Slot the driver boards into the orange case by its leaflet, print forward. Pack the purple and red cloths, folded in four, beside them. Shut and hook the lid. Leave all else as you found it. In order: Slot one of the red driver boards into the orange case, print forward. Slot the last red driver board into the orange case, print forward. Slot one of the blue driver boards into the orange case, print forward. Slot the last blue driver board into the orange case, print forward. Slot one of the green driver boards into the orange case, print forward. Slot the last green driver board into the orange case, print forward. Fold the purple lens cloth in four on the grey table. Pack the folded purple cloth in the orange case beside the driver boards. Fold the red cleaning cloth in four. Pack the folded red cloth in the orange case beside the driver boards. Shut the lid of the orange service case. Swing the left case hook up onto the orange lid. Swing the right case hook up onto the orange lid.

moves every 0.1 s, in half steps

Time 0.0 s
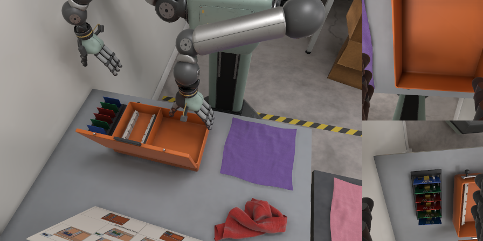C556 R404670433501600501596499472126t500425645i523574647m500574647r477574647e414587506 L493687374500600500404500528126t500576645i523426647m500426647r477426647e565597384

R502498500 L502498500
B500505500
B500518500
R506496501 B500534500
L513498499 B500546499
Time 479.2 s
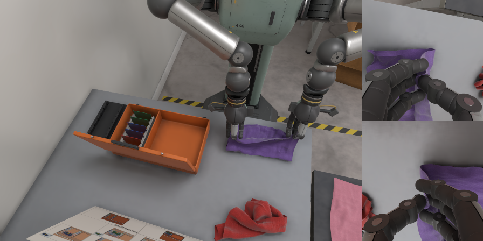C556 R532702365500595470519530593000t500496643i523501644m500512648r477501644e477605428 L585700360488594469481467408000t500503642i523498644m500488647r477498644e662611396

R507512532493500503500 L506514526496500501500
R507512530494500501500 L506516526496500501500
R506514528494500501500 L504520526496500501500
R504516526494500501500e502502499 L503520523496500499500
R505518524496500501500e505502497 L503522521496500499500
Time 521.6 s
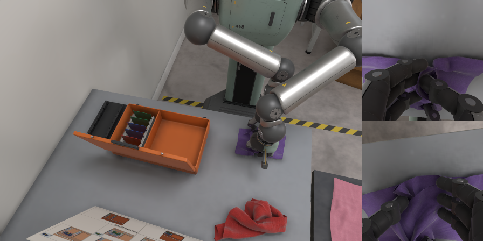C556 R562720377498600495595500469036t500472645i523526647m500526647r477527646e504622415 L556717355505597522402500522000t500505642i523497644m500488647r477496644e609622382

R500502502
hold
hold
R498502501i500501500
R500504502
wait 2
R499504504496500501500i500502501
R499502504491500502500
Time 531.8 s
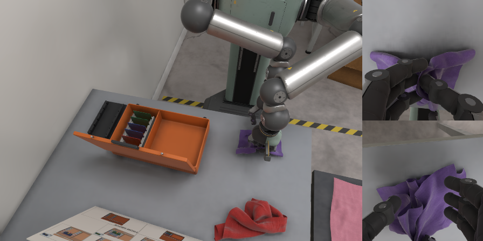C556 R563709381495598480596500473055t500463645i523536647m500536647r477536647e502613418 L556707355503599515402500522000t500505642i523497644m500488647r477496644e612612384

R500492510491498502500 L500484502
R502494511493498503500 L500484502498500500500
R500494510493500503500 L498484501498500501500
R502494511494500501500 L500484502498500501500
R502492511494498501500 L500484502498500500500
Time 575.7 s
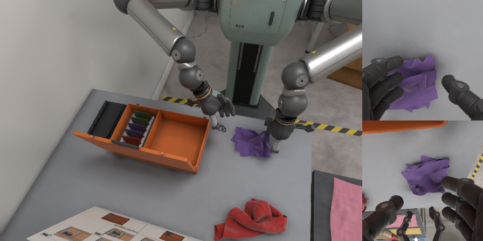C556 R524691374547587486528500596050t500465645i523533647m500533647r477533647e447611447 L567703355500600500471500404050t500535645i523467647m500467647r477467647e629605388

hold
hold
R501498502
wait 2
R501498502 L499502504500498500500t500498500i500502500m500503500r500502500
L499504506t500495500i500505500m500506500r500505500
L500510508501496502500r500505500
L499516512503494505500t500498500i500501500m500502500r500501500
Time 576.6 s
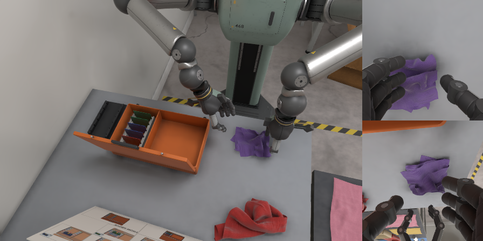C556 R524691374547587486528500596050t500465645i523533647m500533647r477533647e447611447 L566705356499600500473500404043t500532645i523470647m500472647r477470647e629606388

L499520512503492505500t500493498i500503499m500504499r500503499
L497520512503492505500t500498500i500501500m500501500r500501500
L498520510503492505500t500495499i500503500m500503499r500503500
L498522510501492504500t500501500i500501500m500499500r500501500
L500522508501492504500
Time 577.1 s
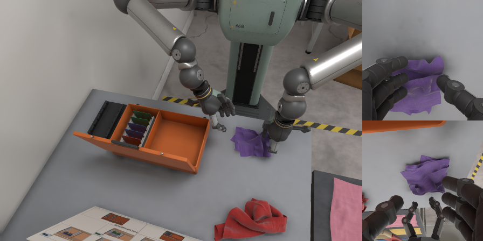C556 R524691374547587486528500596050t500465645i523533647m500533647r477533647e447611447 L566711358495600503480502402036t500527645i523473646m500474646r477473647e632610386

L501522506503494503500
L501524504503496503500
L501522504501496504500
L501522504501498504500
L501520504
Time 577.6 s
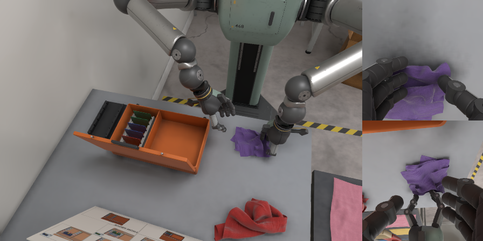C556 R524691374547587486528500596050t500465645i523533647m500533647r477533647e447611447 L566717359492600505484503401038t500529645i523473646m500473647r477473646e634615384

L500516502500500502500
L500510502500498502500
hold
hold
hold
L502500500
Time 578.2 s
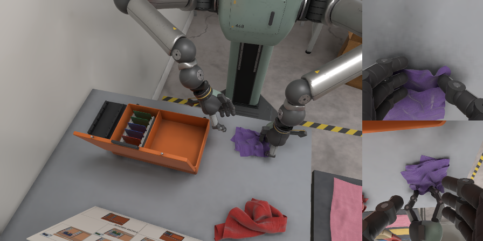C556 R524691374547587486528500596050t500465645i523533647m500533647r477533647e447611447 L565720359491599505485503401038t500529645i523473646m500473647r477473646e634617384

L502502500
hold
L500500502
hold
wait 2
L501502502
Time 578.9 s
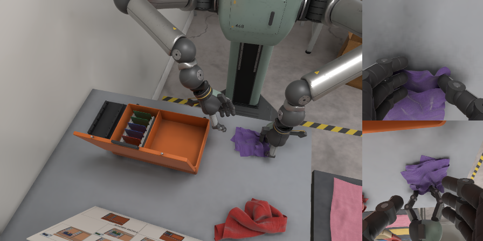C556 R524691374547587486528500596050t500465645i523533647m500533647r477533647e447611447 L565720359491599505485503401039t500529645i523473646m500473647r477473646e634617384

hold
L501502502
hold
R502498500500500498500 Lt500500501
hold
hold
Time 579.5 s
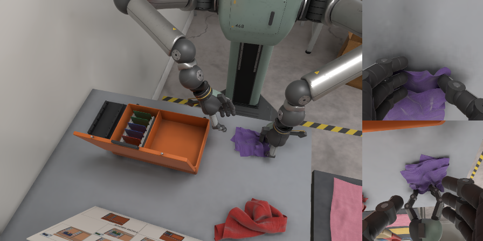C556 R524691374548586486528500596050t500465645i523533647m500533647r477533647e447611447 L565721359490599504485503401038t500529645i523473646m500473647r477473646e634617383

hold
Lt500498500i500502500m500502500r500502500
Lt500496499i500501500
L501504502t500491498i500504499m500505499r500504499
Lt500487497i500506499m500506499r500506499
Lt500488497m500506499r500506499
L501502504t500490497i500506499m500505499r500505499
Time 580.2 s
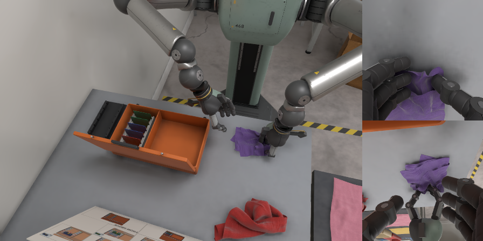C556 R524691374548586486528500596050t500465645i523533647m500533647r477533647e447611447 L566721359491599505485503401022t500519643i523477645m500479646r477479646e634618383

Lt500493498i500507499m500505499r500505499
Lm500504499
L501500504t500496500i500505500m500504500r500504500
Lt500497500i500504500m500504500r500503500
L501500504t500496500i500504500m500504500r500503500
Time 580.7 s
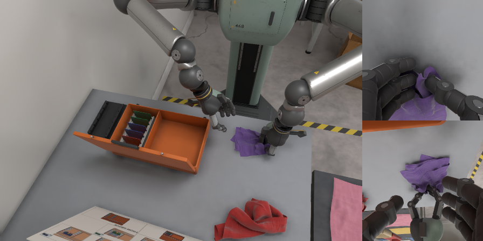C556 R524691374548587486528500596050t500465645i523533647m500533647r477533647e447611447 L566721360491599505485503401010t500511641i523483645m500484645r477484645e634618383

L501500504i500504500r500503500
L501500504t500496499i500504500m500504499r500504500
L501500504t500496499i500504500m500504499
L501500504t500496499i500504500m500504499r500503499
L501500504r500503499
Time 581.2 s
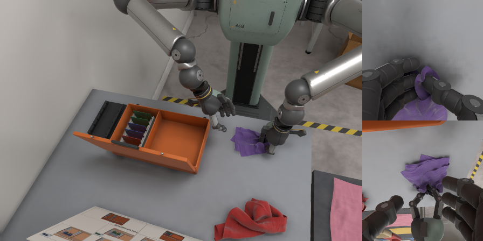C556 R524691374548587486528500596050t500465645i523533647m500533647r477533647e447611447 L566721361491599505485503401002t500508641i523488645m500488645r477489645e635618383

L501500504t500496499i500503499m500504499
L501500504i500502500r500502500
L501500504i500502500r500502500
L503500505t500496499m500505499
L503500505i500501500r500502500
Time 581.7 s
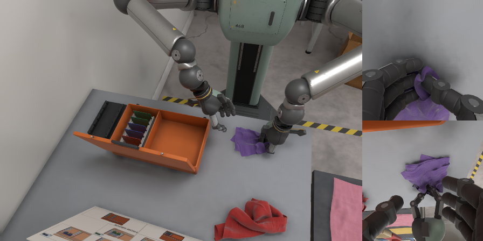C556 R524691374548587486528500596050t500465645i523533647m500533647r477533647e447611447 L566721361491599505485503401002t500507641i523491644m500488645r477491644e635618384

L501500506t500495499i500501500
Lt500495498m500506499r500502500e494496501
L501500504i500502500
Lt500494498m500507498
L501502504r500502500
Li500501500m500507498
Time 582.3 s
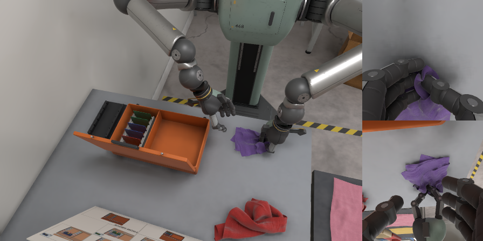C556 R524691374548587486528500596050t500465645i523533647m500533647r477533647e447611447 L566721362490599504485503401002t500507642i523493644m500488646r477494645e635617384

Li500501500
Lm500508498
Li500501500
Lt500493498
Lt500493497i500501500r500502499
Lm500508497
L501500504t500492497i500501500m500509497
L501496504
L501490504
L500482502t500495498m500508497r500500501
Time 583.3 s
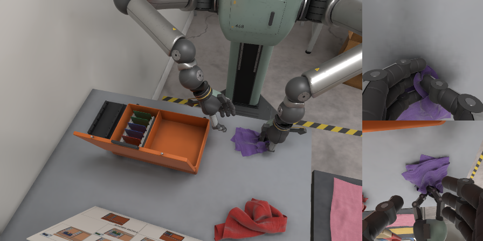C556 R524691374548587486528500596050t500465645i523533647m500533647r477533647e447611447 L566720362491599505485503401001t500506643i523495644m500487647r477495644e635616384

L498476501t500499500i500498501m500507498r500498501
L498476501
L500476502
L500476502
L500476502
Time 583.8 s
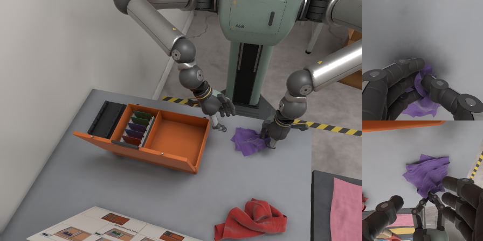C556 R524691374548587486528500596050t500465645i523533647m500533647r477533647e447611447 L565714362490599505485503401001t500507643i523493645m500488647r477493645e636613385

L500480502r500501500
L500486502
hold
hold
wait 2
L501496502
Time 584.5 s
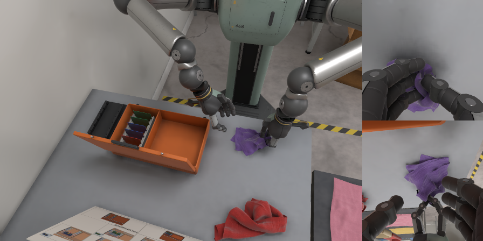C556 R524691374548587486528500596050t500465645i523533647m500533647r477533647e447611447 L565711362490599505485503401001t500507644i523493645m500488647r477494645e636612386

R500498502498500500500t500496500i500504500m500504500r500504500 L501492502
R501496502499500498500t500495500i500505500m500505500r500505500 L500486502500502502500
R501494502499500496500 L500480502
R502492500497500495500 L500472502
R504492501497500493500 L500466502500502500500
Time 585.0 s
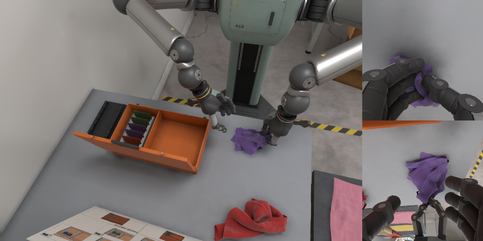C556 R524690374550585485528500596058t500461645i523537647m500537647r477537647e445612448 L565707362490599505484503401001t500507644i523493645m500488647r477494645e637610387

R504490501497500493500 L500462502500504502500
R504490501498500491500 L500460502
R504490501498500491500 L500458502498502501500e499476512
R504490501498500491500 L500456502498502501500
R506490501496500491500 L500456502500504502500
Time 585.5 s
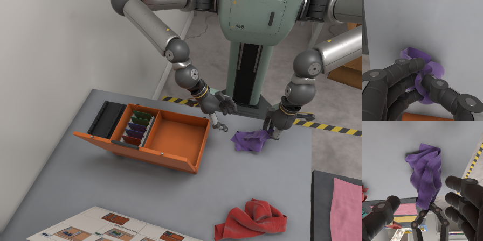C556 R525688374557581483528500596059t500461645i523538647m500537647r477538647e443614450 L565697362488599504482501402001t500507644i523493645m500488647r477494645e639604390

R506490501496500491500 L500456502
R506490501498500491500 L500458500500502502500
R506490499498500491500 L500458500498502501500
R506490499496500491500 L501456502498502501500
R506490501496500491500 L501456502500504502500
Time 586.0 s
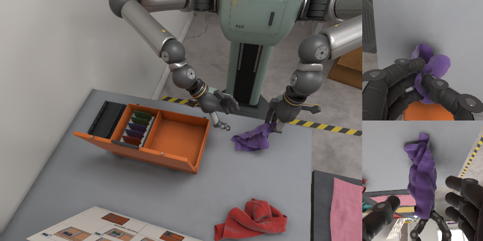C556 R527686373563575481528500596059t500461645i523538647m500537647r477538647e440617452 L565685362487599503479500402001t500507644i523493645m500488647r477494645e640600393

R506490501498500491500 L500456500501504504500
R506490499498500491500 L500458500501502504500
R507490497496500491500 L502456500501502504500
R509490498496500491500 L502458500501504506500e503482513
R509490498498500491500 L500456500501504506500
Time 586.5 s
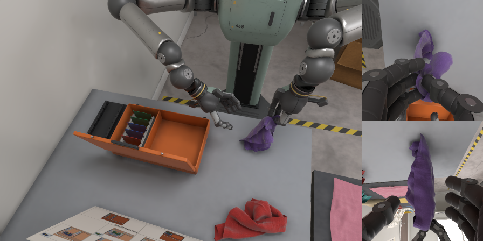C556 R529683373569569479528500596059t500461645i523538647m500537647r477538647e438621453 L564674362482598504476500403001t500507644i523493645m500489647r477494645e642595397

R508490500497500493500 L502458500501502504500
R507492497497500493500 L502458500503502505500
R507490497496500491500 L502458500503502507500
R507490497496500491500 L500456500501502506500
R509492498498500491500 L502456500501504504500
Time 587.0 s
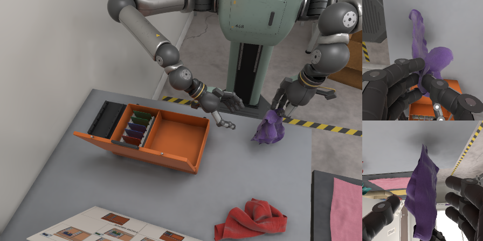C556 R531681372574563478528500596059t500461645i523538647m500537647r477538647e436623454 L564662361477597506474500403000t500507644i523493645m500489647r477494645e644592400

R509492498498500491500 L502460500501504504500
R507492497497500493500 L500466498501502504500
R505492497497500493500e500502498 L502472500e494486509
R504494499 L502478500501502502500e493484511
R504496501499500498500 L501484502e495486511
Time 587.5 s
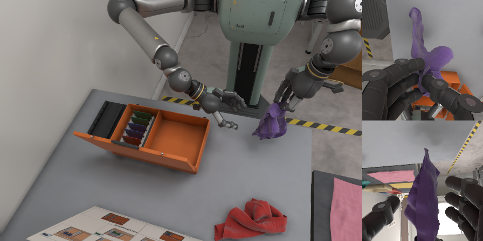C556 R532679370578558477528500596059t500461645i523538647m500537647r477538647e436625454 L565654361475596508472500404000t500507644i523493645m500489647r477494645e643588403

L501492502e496490507
Le497494503
L500498502
hold
L501498502500500502500
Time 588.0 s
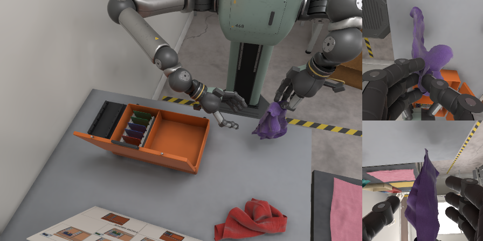C556 R533679370578558477528500596059t500461645i523538647m500537647r477538647e436625454 L565653361474596508471500404000t500507644i523493645m500489647r477494645e643586404

L501498502
hold
hold
hold
hold
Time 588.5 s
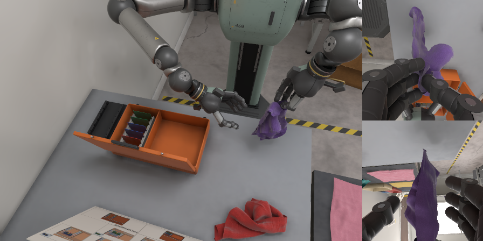C556 R533679370578558477528500596059t500461645i523538647m500537647r477538647e436625454 L565653361473596508471500404000t500507644i523493645m500489647r477494645e644587404

hold
hold
hold
hold
hold
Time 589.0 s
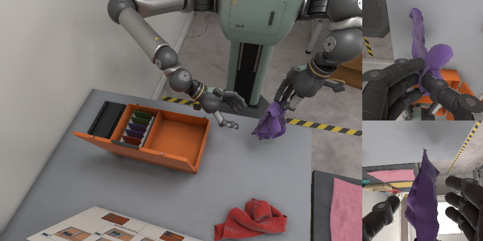C556 R533679370578558477528500596059t500461645i523538647m500537647r477538647e436625454 L565653361473596508471500404000t500507644i523493645m500489647r477494645e644587404

hold
hold
hold
hold
hold
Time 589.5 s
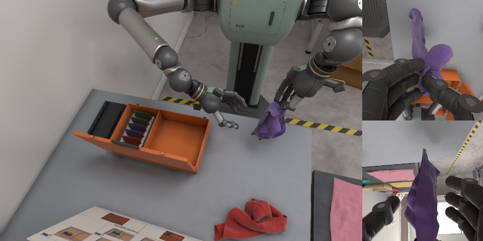C556 R533679370578558477528500596059t500461645i523538647m500537647r477538647e436625454 L565653361473596508471500404000t500507644i523493645m500489647r477494645e644587404

hold
hold
hold
hold
hold
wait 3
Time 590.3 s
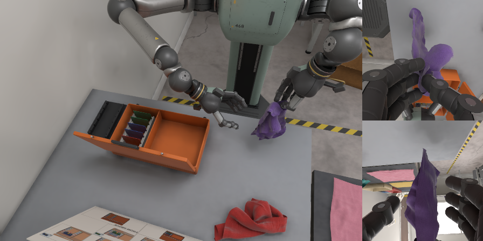C556 R533679370578558477528500596059t500461645i523538647m500537647r477538647e436625454 L565653361473596508471500404000t500507644i523493645m500489647r477494645e644587404

L501498502500502500500
L501498502500504500500
L501498502498510500500
R502498500 L501500502498514500500
L500500500499520498500
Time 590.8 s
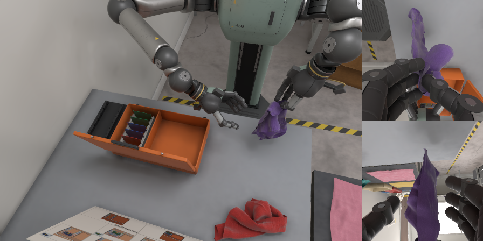C556 R533679370578558477528500596059t500461645i523538647m500537647r477538647e436625454 L565653361475596509463499407000t500507644i523493645m500489647r477494645e643586404

L500500500499524498500
R500498502 L500498502498526500500
L501498502498528500500
R502496500 L502498500499528498500
L502500500499528498500
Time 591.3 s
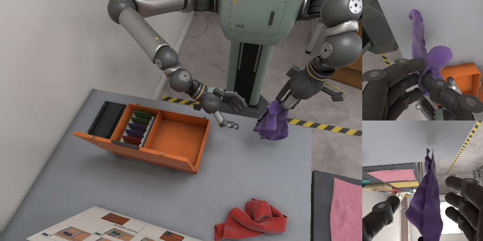C556 R533679370578558477528500596059t500461645i523538647m500537647r477538647e436625454 L565653360480597514441499419000t500507644i523493645m500489647r477494645e637583405

R500498500 L500500502498528500500
L501500502496530499500
R502498500 L502500500497530497500
L502498500499528498500
L502500500498528500500
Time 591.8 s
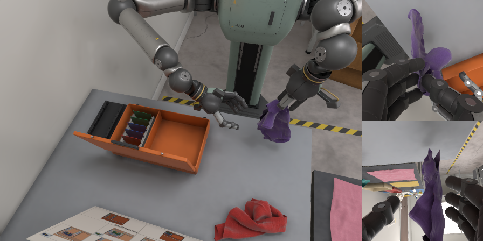C556 R533679370578558477528500596059t500461645i523538647m500537647r477538647e436625453 L565653360485597517421499438000t500507644i523493645m500489647r477494645e629580407

L501500502498528500500
R502498500 L501500502498530500500
L501498502499528498500
R500496500 L502500500497528497500e467498502
L500500502496528499500
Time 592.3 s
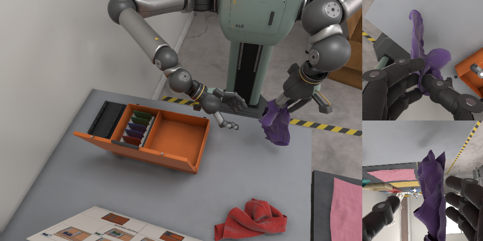C556 R533678369578558477528500596059t500461645i523538647m500537647r477538647e436625453 L565654360492598518408499462000t500507644i523493645m500489647r477494645e623578409

L502500500498530500500
L504498501499528498500
R502498500 L501500502499526498500
L500500502498526500500e476504498
R502498500 L501500502498522500500
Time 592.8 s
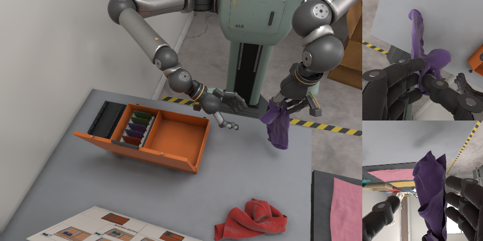C556 R533678369578558477528500596059t500461645i523538647m500537647r477538647e436625453 L565654360497598518401500486000t500507644i523493645m500489647r477494645e616576411

L501500502498516500500
L501498502498510500500
L503498503500508500500
hold
hold
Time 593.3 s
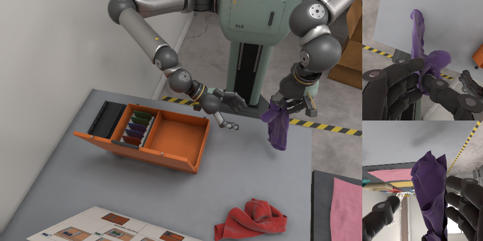C556 R533678369578558477528500596059t500461645i523538647m500537647r477538647e436625453 L565654360499598517400500494000t500507644i523493645m500489647r477494645e615576411

hold
hold
hold
L503500503
hold
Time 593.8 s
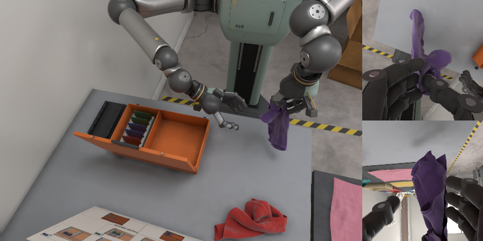C556 R533678369578558477528500596059t500461645i523538647m500537647r477538647e436625453 L566654360499598517400500494000t500507644i523493645m500489647r477494645e615576411

hold
hold
hold
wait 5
Rt500501500i500499500m500499500r500499500 L501500502500498500500
Rt500504500i500496500m500496500r500496500 L501498502500496500500
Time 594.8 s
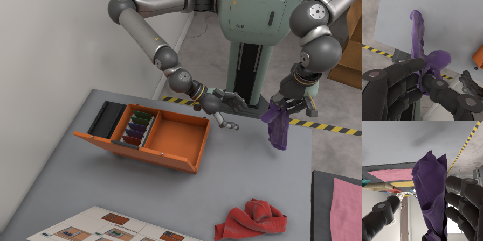C556 R533678369578558477528500596058t500461645i523537647m500537647r477537647e436625453 L566654360499598517400500493000t500507644i523493645m500489647r477494645e615576411

Ri500498500m500498500r500498500 L503498503500492500500
R501500502t500501500 L504498501500488500500
Rt500501500i500499500m500499500r500499500 L504498501500484500500
R504502501500500498500t500506499i500496499m500496499r500496499 L501498502501480502500
Rt500501500i500498500m500498500r500498500 L501498502501476502500
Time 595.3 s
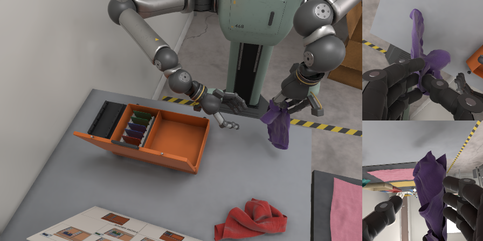C556 R533679369579557477528500596050t500466645i523534646m500533647r477534646e436625453 L566654360496598518402499479000t500507644i523493645m500489647r477494645e618577410

R501502502t500503500i500498500m500498500r500498500 L504496501502472500500
R501502502t500499500m500501500 L503496503502468500500
R501504502m500500499 L503496503500466502500
R503504503m500500499 L503498503500464502500
R503504503498500500500m500499500 L503496503502462500500
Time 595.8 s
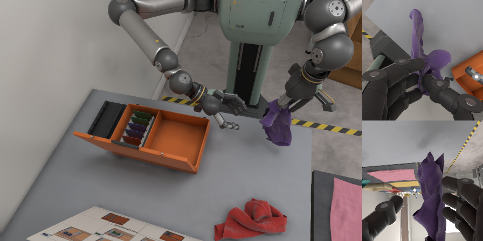C556 R533680369579557477528500596050t500465645i523533647m500533646r477533647e436626453 L566653360489598516414499449000t500507644i523493645m500489647r477494645e625580407

R503502503m500500501 L504496501502462500500
R501502502 L504496501501462502500e526506496
R502502500 L503496503501462502500
R503504503500500498500 L503496505501462502500
R503504503 L503496503502462500500
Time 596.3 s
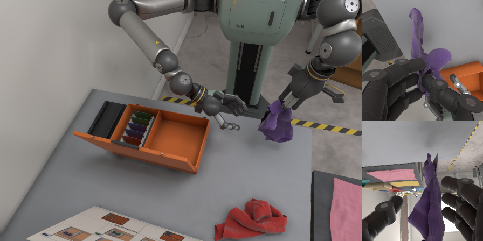C556 R534681369580556477528500596050t500465645i523533647m500533647r477533647e436627453 L566653360482598513437499422000t500507644i523493645m500489647r477494645e634582405

R501504502 L503498503502462500500
R501504502 L501496502501462502500
R501504502 L501496502501462502500
R503502503 L503496503502462500500e516504500
R501502502498500500500 L503496503502462500500e512494509
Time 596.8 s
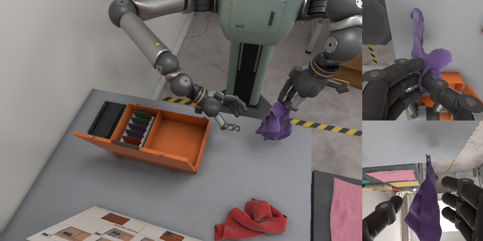C556 R534682369580556477528500596050t500465645i523533647m500533647r477533647e436628453 L567652360478597508468500405000t500507644i523493645m500489647r477494645e641585404

R501504502 L501494502500462500500
R501504502 L501496504500462498500
R501504502500500498500 L501498504500462498500
R501504502 L501498502500462498500
R501502502 L501496502500462498500
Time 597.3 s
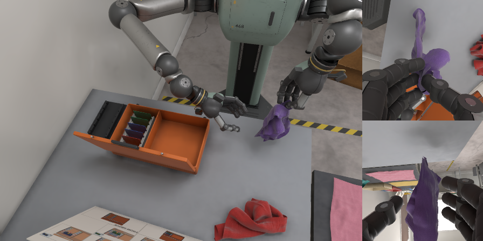C556 R534684369580555477528500596050t500465645i523533647m500533647r477533647e436629453 L567651360478597500504501400000t500507644i523493645m500489647r477494645e644586405

R501502502 L501494502500462498500e498492508
R503504503 L501494504500462498500e495484513
L501496504500462498500
R501502502 L500496502500462498500
R502504500 L501496502500462498500
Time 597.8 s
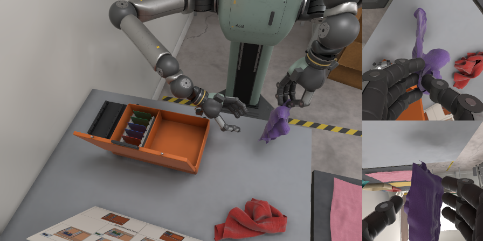C556 R535685370580555477528500596050t500465645i523533647m500533647r477533647e436629452 L567650360481598493540501408000t500507644i523493645m500489647r477494645e644584407

R502504500499500498500 L501496502500462498500e490492506
R501504502 L501496502500464498500e486482515
R501504504 L499496504500464498500
R501502502 L499496504500462498500
R501504502 L501498502500462498500e485494501
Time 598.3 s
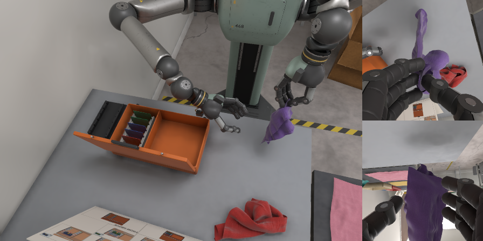C556 R535686370581554476528500596050t500465645i523533647m500533647r477533647e436631452 L567650360486598488569501427000t500507644i523493645m500489647r477494645e642582409

R502504500 L501498502500464498500e482486508
R501502502 L501496502500466498500e481482512
R501502502 L501496502500470498500
L500496502500474500500
R501502502500500498500 L500498502500478500500
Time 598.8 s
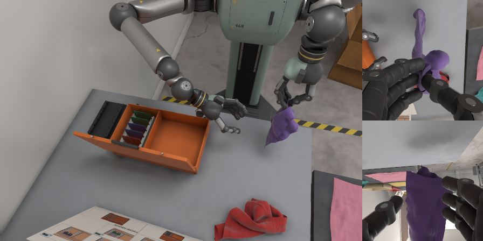C556 R535687370581553476528500596050t500465645i523533647m500533647r477533647e436631452 L567649360491598485587500450000t500507644i523493645m500489647r477494645e638579410

L501498502500484500500
R501500502 L501498502500488498500
L501498502500490498500
L501498502500494500500
hold
